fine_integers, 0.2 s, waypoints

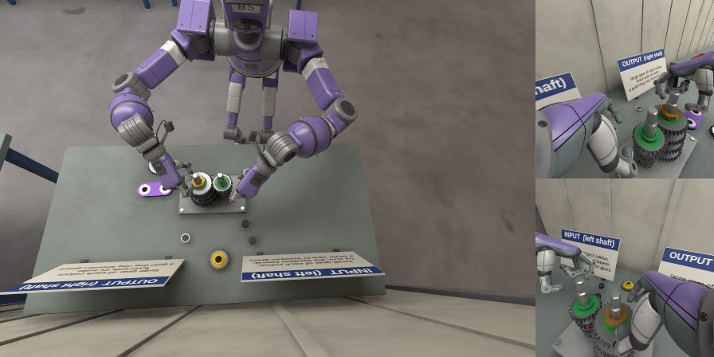R 634 -120 165, -12 47 -87, 97 26 0, 28, tips 17 17 107, 16 76 108, 6 45 63, -10 43 56. L 633 16 163, -13 -47 -87, -97 26 1, 28, tips 16 -17 107, 17 -76 108, 6 -43 74, -10 -40 66. Base. Camera 892 99 944, -35 2 -93, -9 99 6
63405,-12050,16538,-16477,-21496,-4309,2800,1743,1728,10699,1613,7589,10763,622,4467,6270,-1043,4339,5582,63341,1643,16267,16451,-21459,4197,2807,1581,-1691,10684,1656,-7649,10784,633,-4347,7375,-975,-4043,6559,0,0,0

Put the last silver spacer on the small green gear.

64054,-14803,17138,-16486,-21500,-4307,3547,1598,1179,11084,1517,8108,11182,622,4368,6864,-1043,4227,6099,63352,1634,16227,16581,-21482,4258,2834,1567,-1688,10683,1654,-7657,10827,634,-4328,7306,-975,-4020,6547,-4,36,4
